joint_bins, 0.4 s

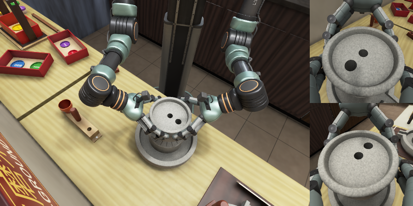R joints 27 -3 72 53 -102 2, 533 -26 970, -14 80 -58, 99 16 0, 126, tips 0 -76 144, 12 69 146, -12 65 147. L joints 14 -4 90 49 -92 17, 523 24 969, 12 -80 -59, -99 -15 0, 126, tips 0 76 145, 12 -71 146, -12 -68 147. Torso joints 811. Base. Camera 849 -16 1491, -58 -7 -81, -17 99 4

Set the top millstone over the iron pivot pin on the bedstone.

130 129 119 130 131 122 225 128 128 128 128 128 128 128 128 128 128 127 123 126 131 124 228 128 128 128 128 128 128 128 128 128 128 128 128 128
